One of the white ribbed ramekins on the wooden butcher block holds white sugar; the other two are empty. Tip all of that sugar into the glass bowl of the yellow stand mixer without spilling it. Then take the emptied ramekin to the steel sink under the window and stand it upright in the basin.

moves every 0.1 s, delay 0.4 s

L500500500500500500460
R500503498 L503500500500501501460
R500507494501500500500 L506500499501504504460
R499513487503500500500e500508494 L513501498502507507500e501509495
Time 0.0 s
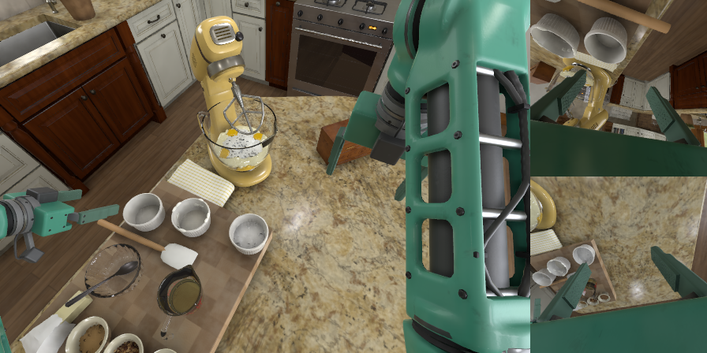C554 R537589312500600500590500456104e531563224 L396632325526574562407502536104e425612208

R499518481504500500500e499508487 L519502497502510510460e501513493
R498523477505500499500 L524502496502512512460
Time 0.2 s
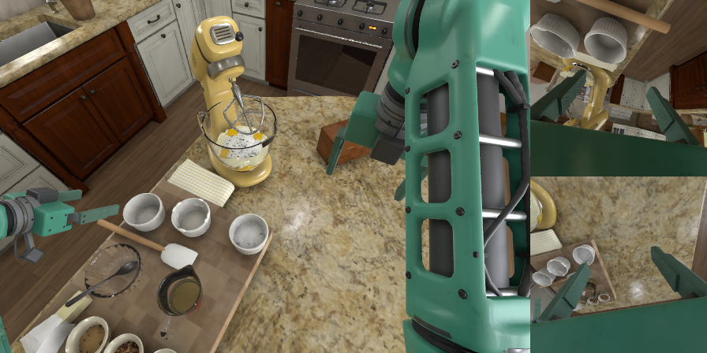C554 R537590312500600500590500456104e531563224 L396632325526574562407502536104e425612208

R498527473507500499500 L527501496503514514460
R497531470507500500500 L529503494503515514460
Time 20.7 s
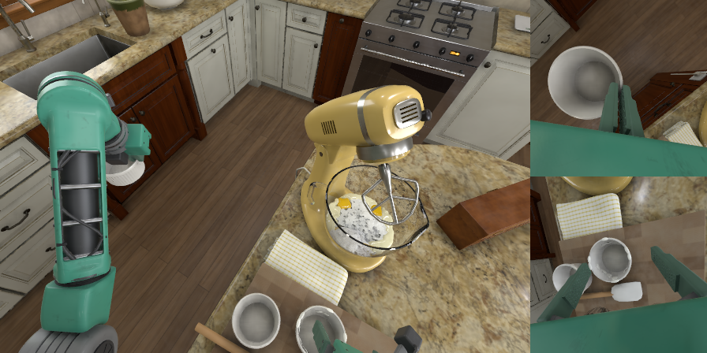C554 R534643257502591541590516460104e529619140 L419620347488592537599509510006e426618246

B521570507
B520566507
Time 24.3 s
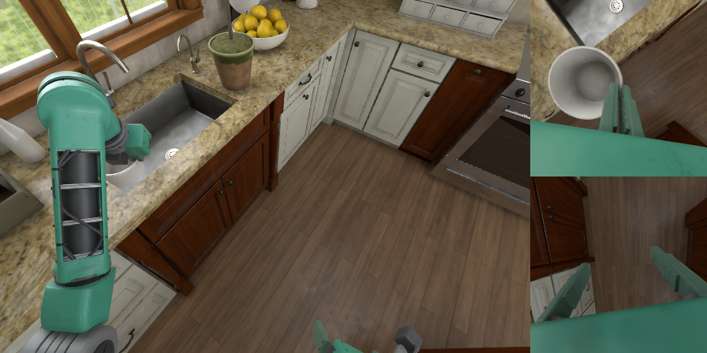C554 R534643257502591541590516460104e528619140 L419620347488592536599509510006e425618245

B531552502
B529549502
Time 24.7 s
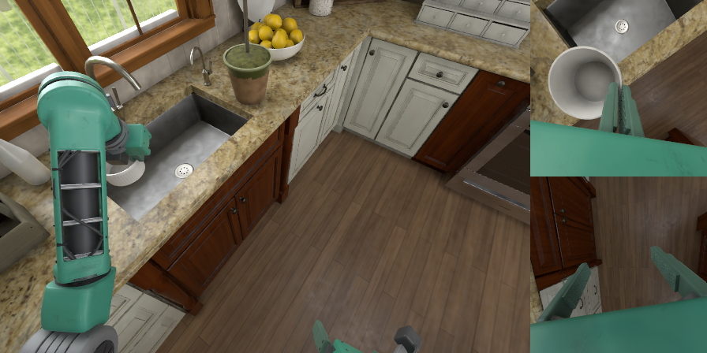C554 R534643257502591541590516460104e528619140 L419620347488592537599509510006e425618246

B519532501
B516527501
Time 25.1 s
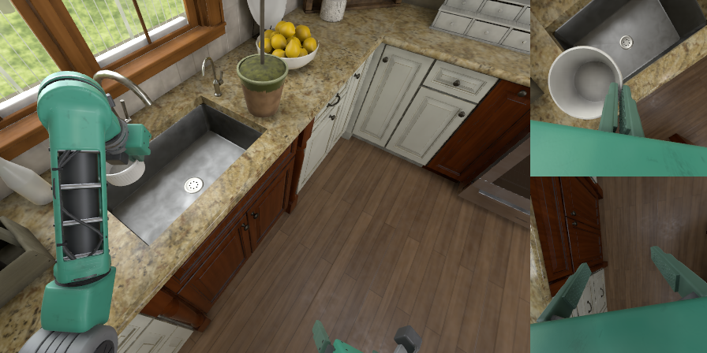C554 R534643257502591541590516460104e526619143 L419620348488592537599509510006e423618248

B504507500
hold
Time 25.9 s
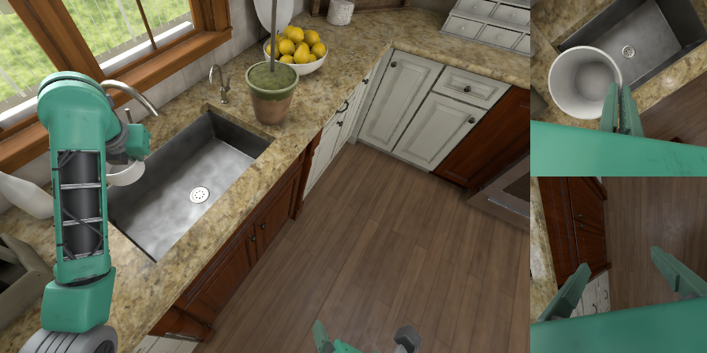C554 R534643257502591541590516460104e526619143 L419620347488592536599509510006e423618249

L485522520500498500500
L482530525500497501500
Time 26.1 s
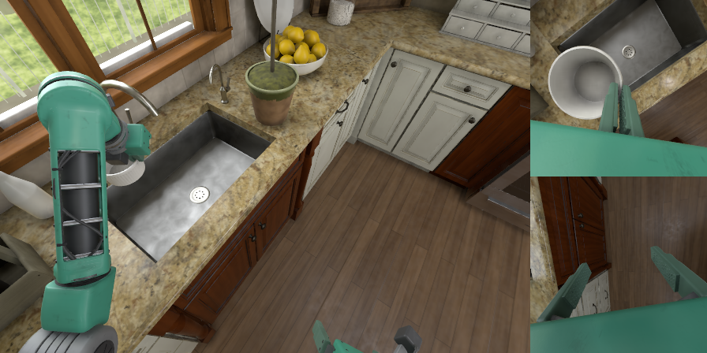C554 R534643257502591541590516460104e526619143 L419620347488592537599509510006e423618248

L481542527500497501500
L482548526501497501500
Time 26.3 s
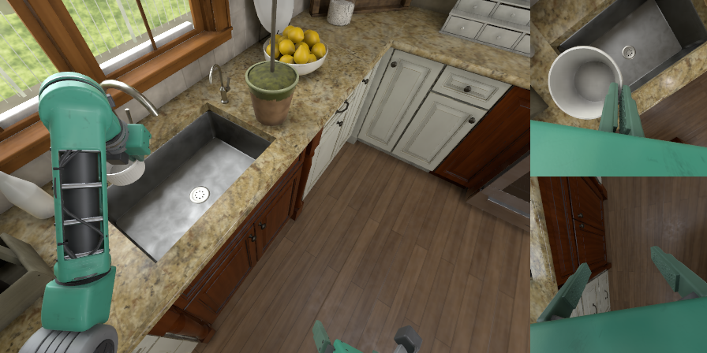C554 R534643257502591541590516460104e526619143 L419621349488592536599508510006e423618249

L484553522
L486555518501498501500
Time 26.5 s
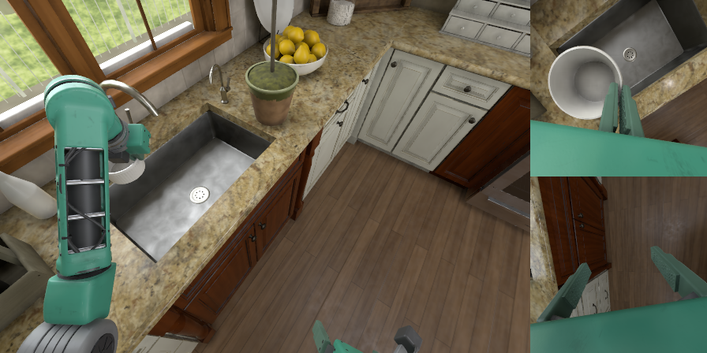C554 R534643257502591541590516460104e526619143 L416626353488593536599508511006e422619250

L489557516500498500500
L490558514500498500500
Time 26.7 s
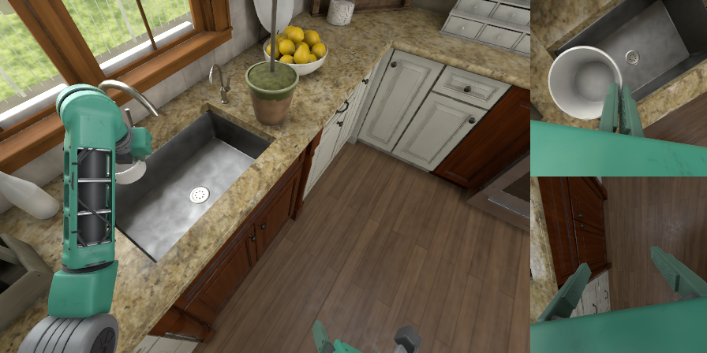C554 R534643257502591541590516460104e526619143 L411637359487593536599509514006e421621252

L492559511
L493559508501498501500
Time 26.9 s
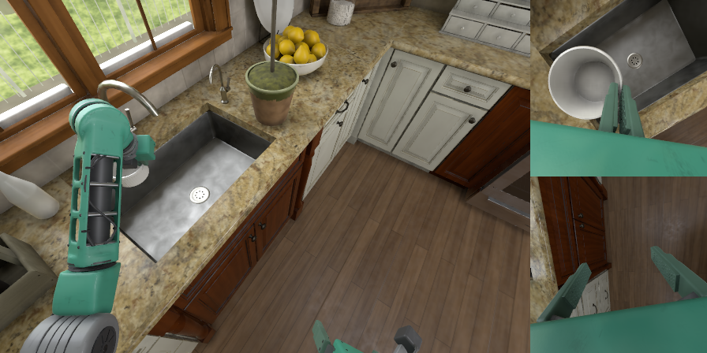C554 R534643257502591541590516460104e526619143 L409645362487592536599509515006e420622252

L495560507
L496560506
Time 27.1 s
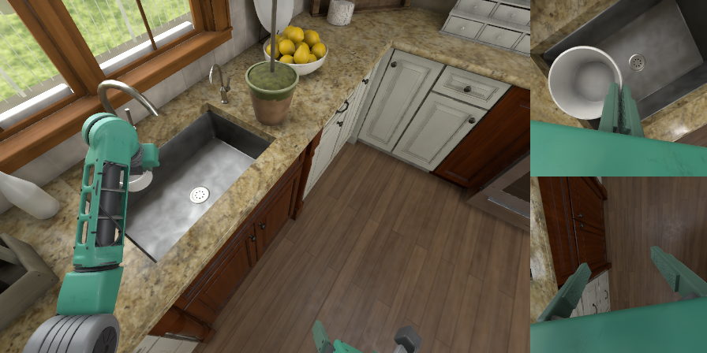C554 R534643257502591541590516460104e526619143 L406659366486593535598508516006e419625252

L497560505500499500500
L498560504
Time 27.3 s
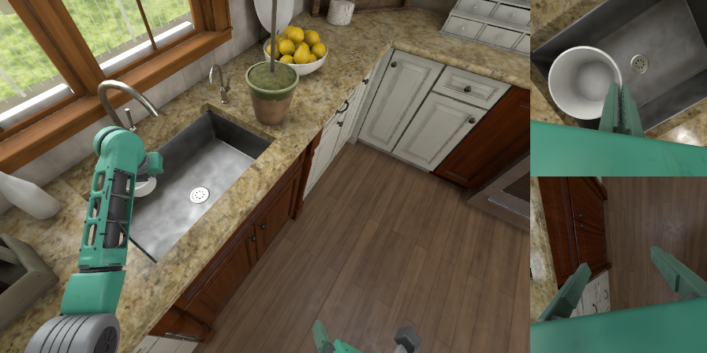C554 R534643257502591541590516460104e526619143 L405670368486593535598509517006e419626252

L498560503
L499559502
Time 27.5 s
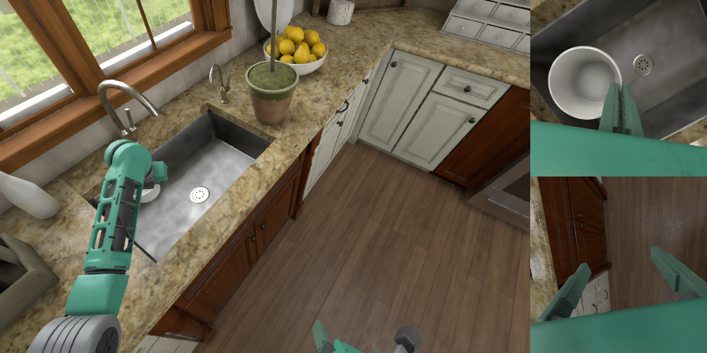C554 R534643257502591541590516460104e526619143 L404679369485592535598509518006e419627252

L499556501501499501500
L500551501
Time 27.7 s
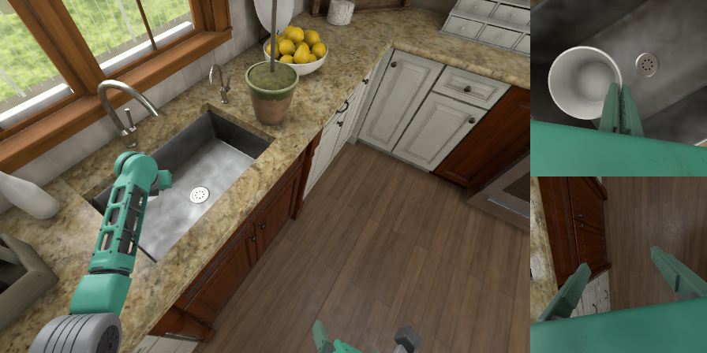C554 R534643257502591541590516460104e526619143 L403691370485593535598509519006e419628253

L500540500
L500530500
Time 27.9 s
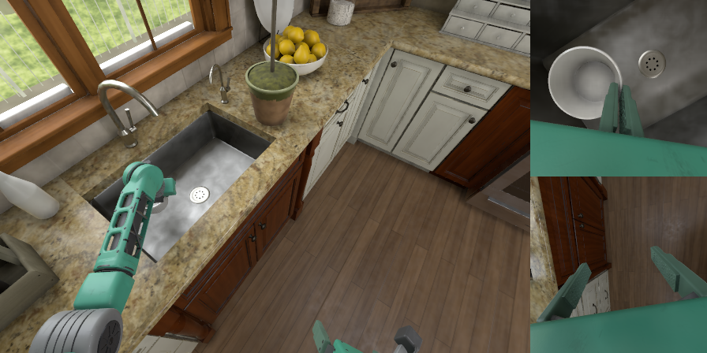C554 R534643257502591541590516460104e526619143 L403703370485593535598508519006e419628255

L500520501
L500517501
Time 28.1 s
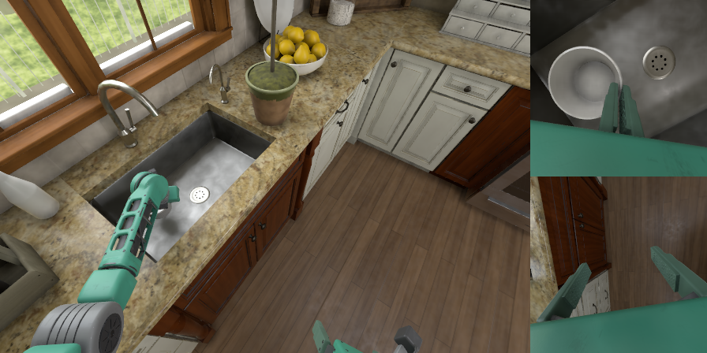C554 R534643257502591541590516460104e526619143 L403714370485592535598509519006e419627257

L500513501
L500512500
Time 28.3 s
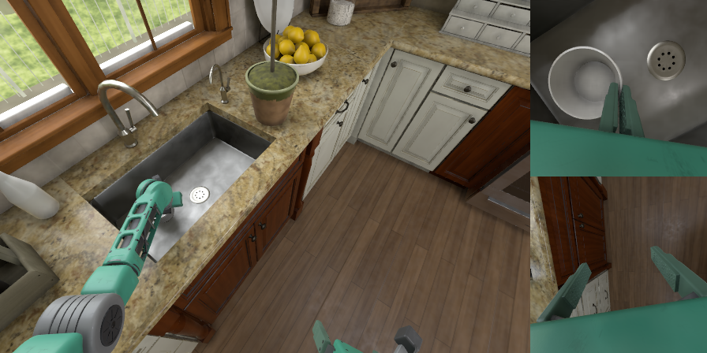C554 R534643257502591541590516460104e526619143 L403722370485592535598509520006e418625262

hold
L500503499
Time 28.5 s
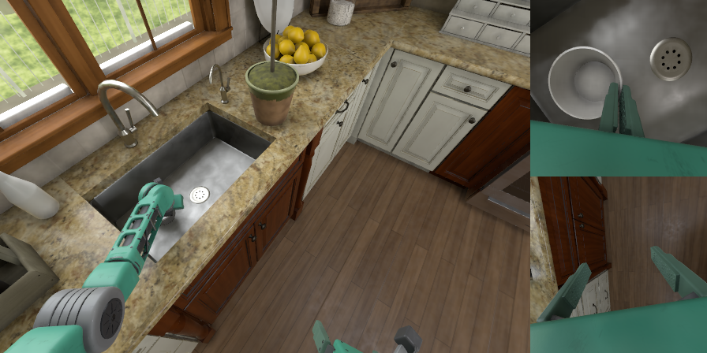C554 R534643257502591541590516460104e526619143 L403726371485592535598509520006e418624264

hold
hold
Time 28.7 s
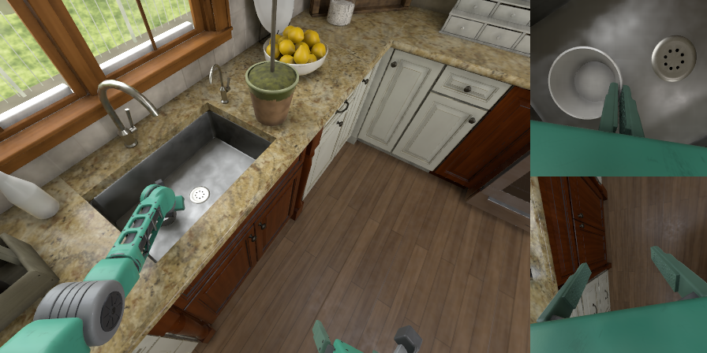C554 R534643257502591541590516460104e526619143 L403728371484592536598509520006e418623266

L500504497499500500540
L500504497499500500540
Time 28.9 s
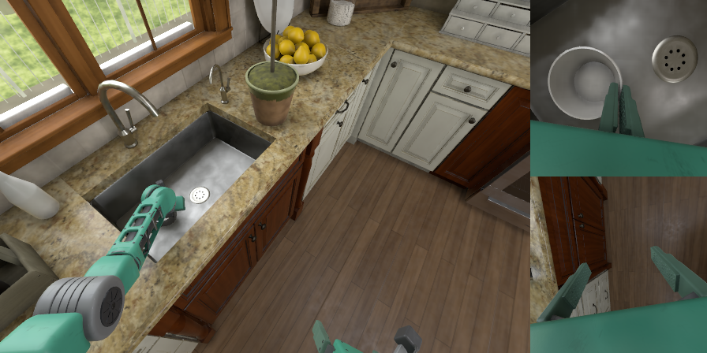C554 R534643257502591541590516460104e526619143 L403728371484592536598509520006e418622267

L500504497499500500540
L500504497500500500540
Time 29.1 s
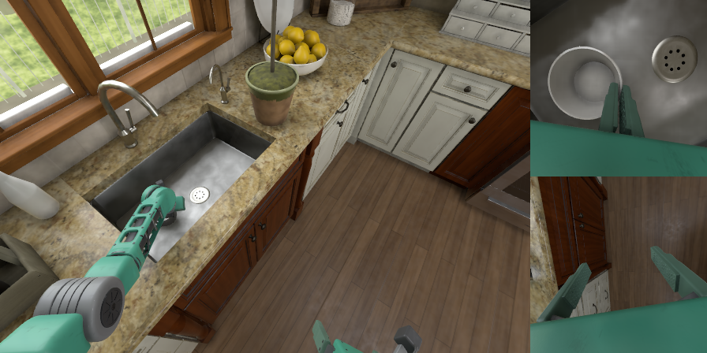C554 R534643257502591541590516460104e526619143 L403728371484592536598509520006e418622267

L500503497500500500540
L500500500500500500538
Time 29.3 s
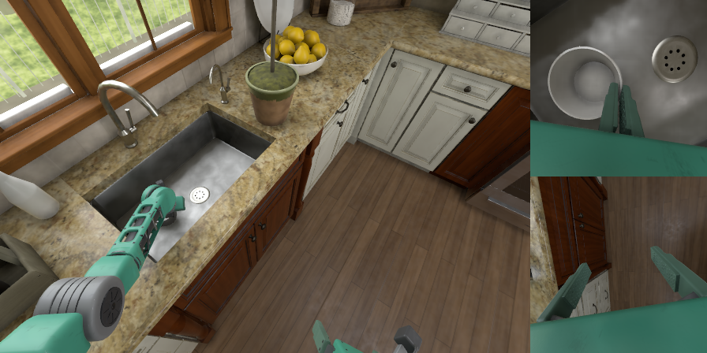C554 R534643257502591541590516460104e526619143 L403728371484592535598509520006e418622267

hold
hold
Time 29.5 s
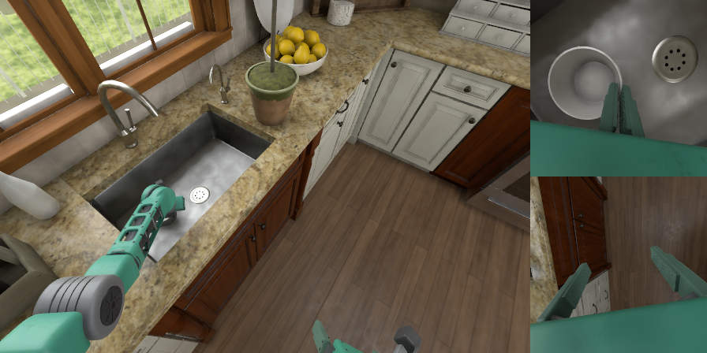C554 R534643257502591541590516460104e526619143 L403729371485592535598509520009e418622267

hold
hold
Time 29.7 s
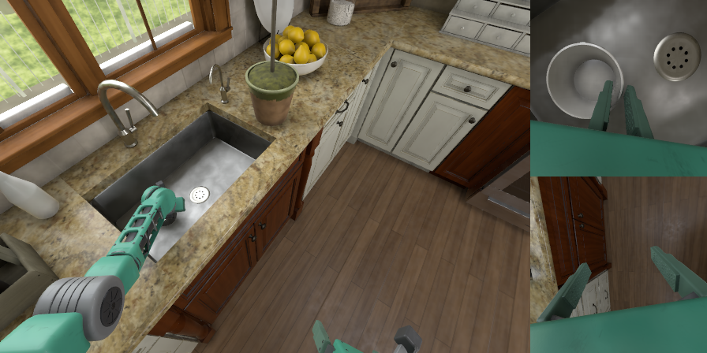C554 R534643257502591541590516460104e526619143 L403729370485592535598509520025e418622267

L501496499
L502488496
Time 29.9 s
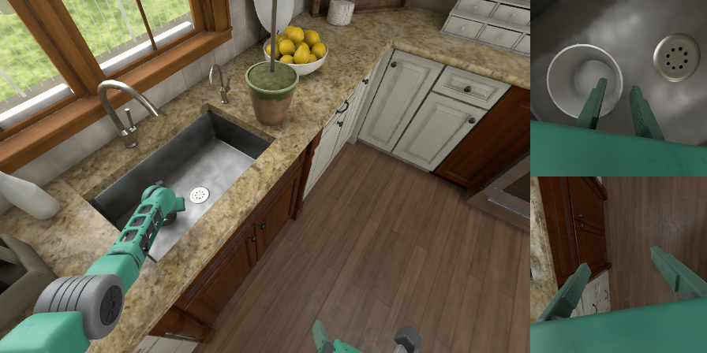C554 R534643257502591541590516460104e526619143 L403729371485592535598509520043e418622268

L504477491
L505466487
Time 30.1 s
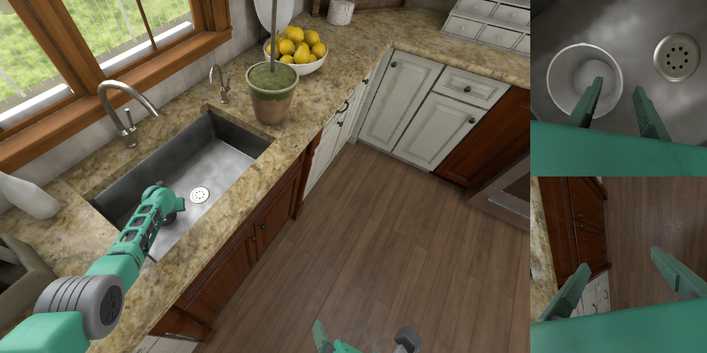C554 R534643257502591541590516460104e526619143 L403729370485592535598509520050e418622268

L506456487
L505448488
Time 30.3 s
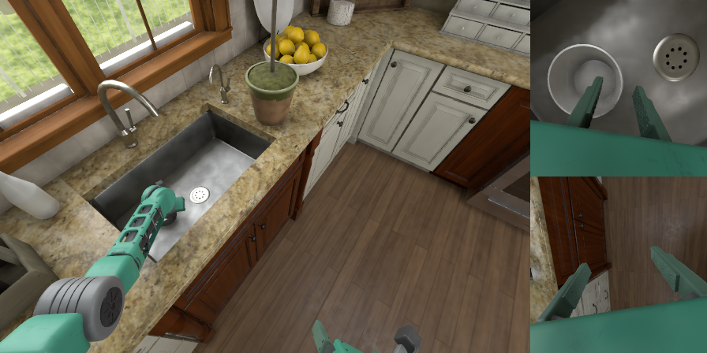C554 R534643257502591541590516460104e526619143 L403728370485592535598509520050e418622267

L505444490
L504442490e502506479
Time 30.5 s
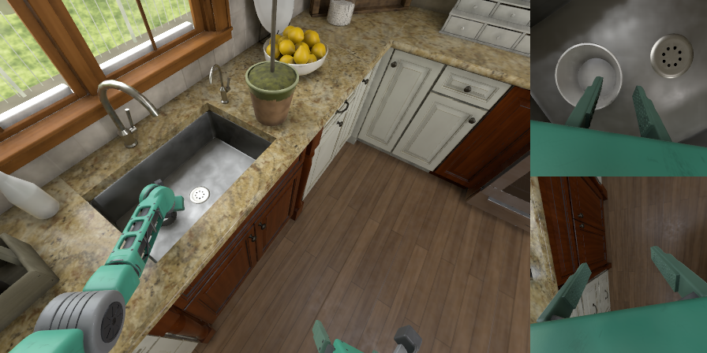C554 R534643257502591541590516460104e526619143 L404722368485592535598509520050e419628258

L504442491e501504485
L504443491
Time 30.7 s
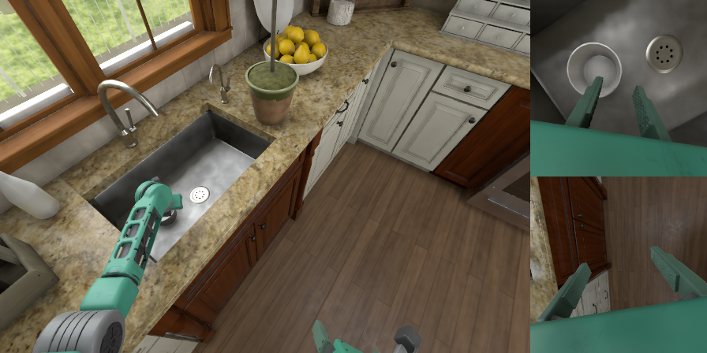C554 R534643257502591541590516460104e526619143 L405712365485592535598509520050e420630251

L504444492
L503449492
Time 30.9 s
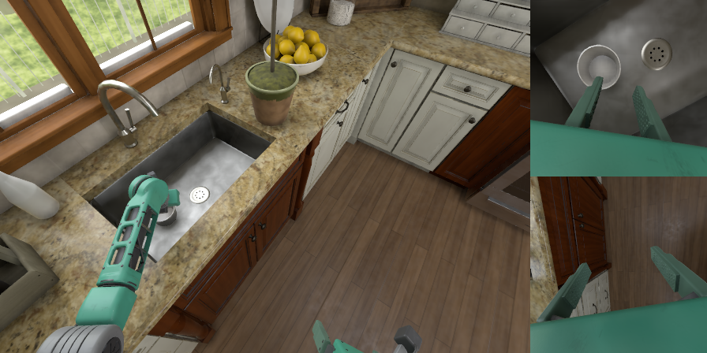C554 R534643257502591541590516460104e526619143 L406704364485592535598509520050e420631249

L502458494
L502470495
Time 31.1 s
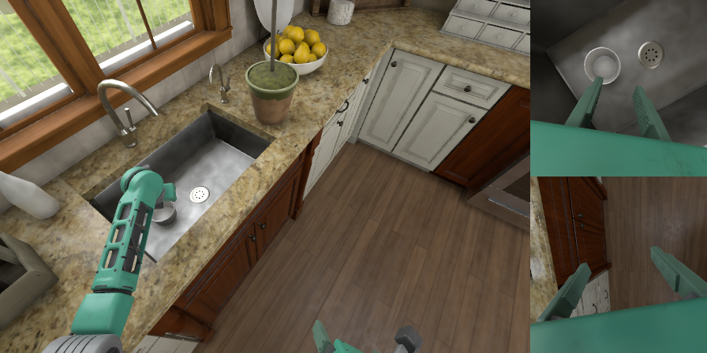C554 R534642257502591541590516460104e526619143 L407689361485592535598509520050e420631244

L502482498
L501492499
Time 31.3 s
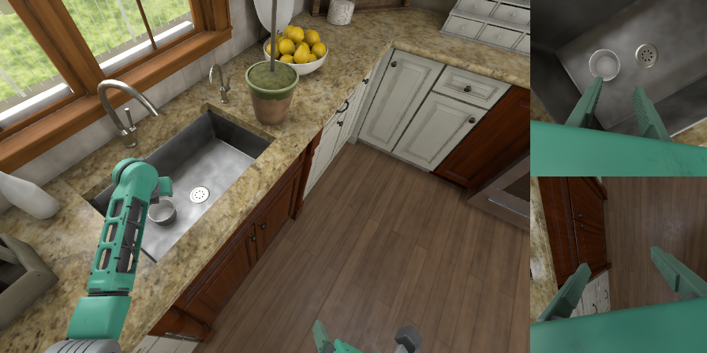C554 R534642257502591541590516460104e526619143 L408679360485592535598509519050e420630243

hold
hold
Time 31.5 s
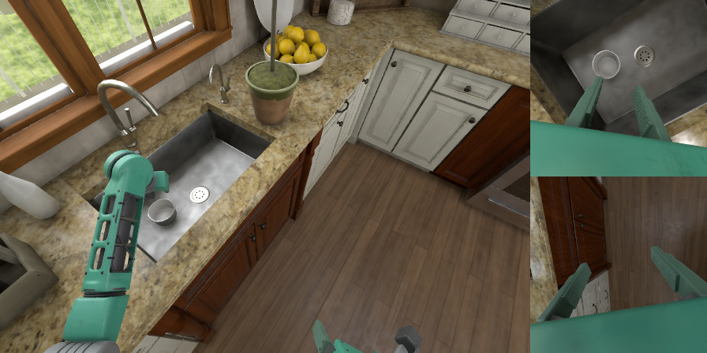C554 R534642257502591541590516460104e526619143 L408673359485592535598509520050e421630243

hold
hold
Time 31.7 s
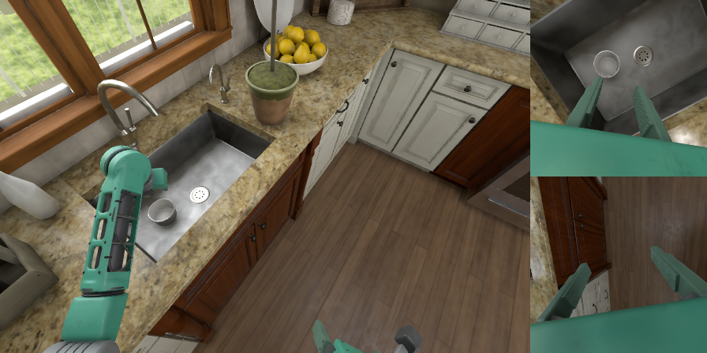C554 R534642257502591541590516460104e526619143 L408670358485592535598509520050e421630243

hold
hold
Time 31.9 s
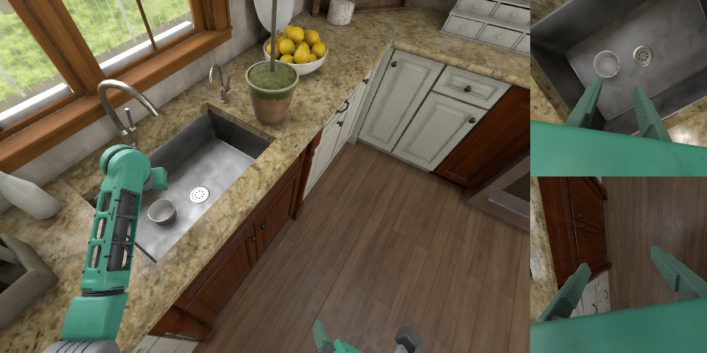C554 R534642257502591541590516460104e526619143 L408670358485592535598509520050e421629243

hold
hold
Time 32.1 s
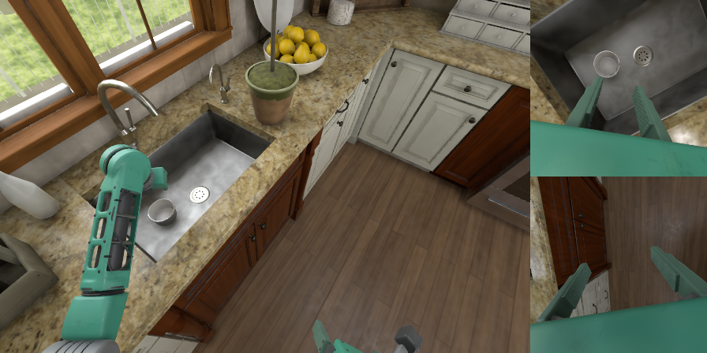C554 R534642257502591541590516460104e526619143 L408670358485592535598509520050e421629243

hold
hold
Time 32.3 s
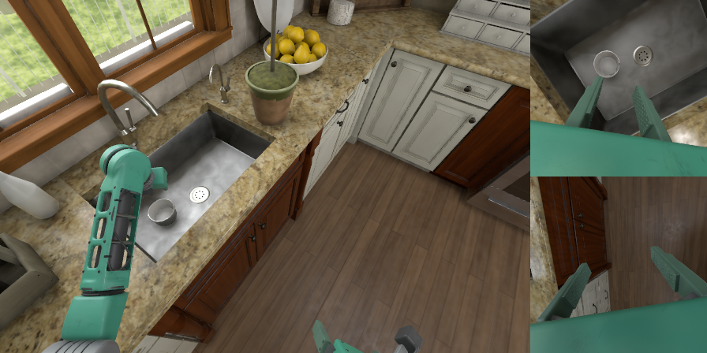C554 R534642257502591541590516460104e526619143 L408670358485592535598509520050e421629243

hold
hold
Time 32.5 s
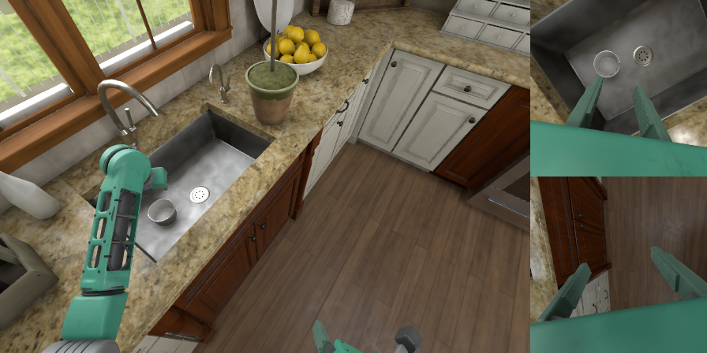C554 R534642257502591541590516460104e526619143 L408670358485592535598509520050e421629243

hold
hold
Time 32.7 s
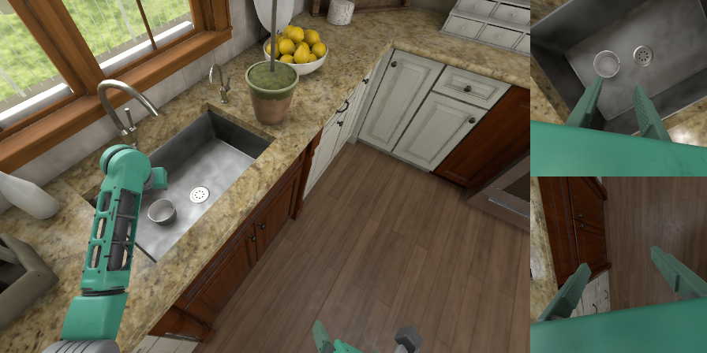C554 R534642257502591541590516460104e526619143 L408670358485592535598509520050e421629243

hold
hold
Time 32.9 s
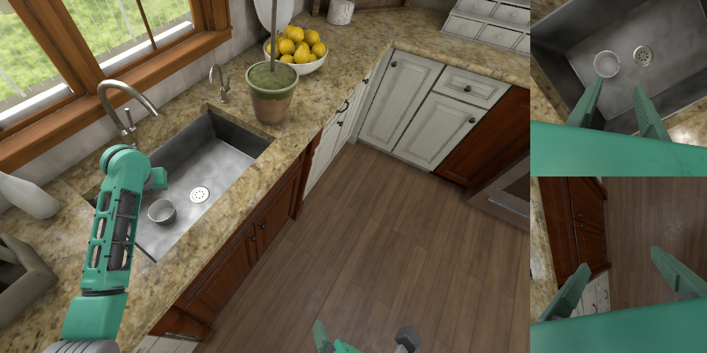C554 R534642257502591541590516460104e526619143 L408670358485592535598509520050e421629243

hold
hold
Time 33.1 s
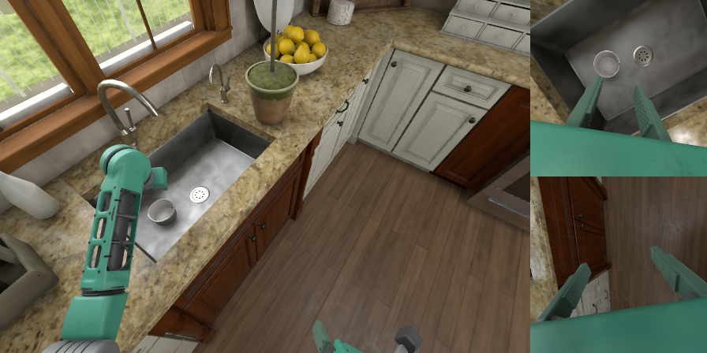C554 R534642257502591541590516460104e526619143 L408670358485592535598509520050e421629243

hold
hold
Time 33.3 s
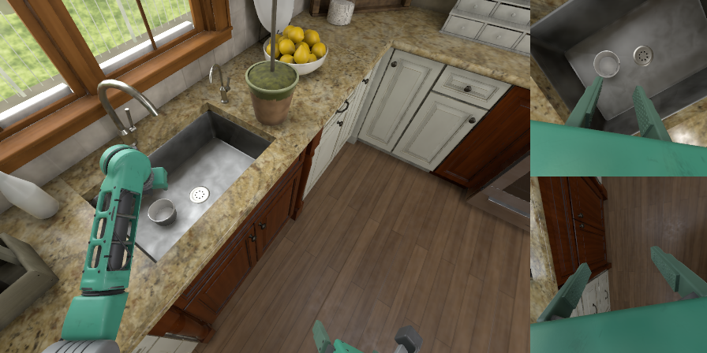C554 R534642257502591541590516460104e526619143 L408670358485592535598509520050e421629243

done
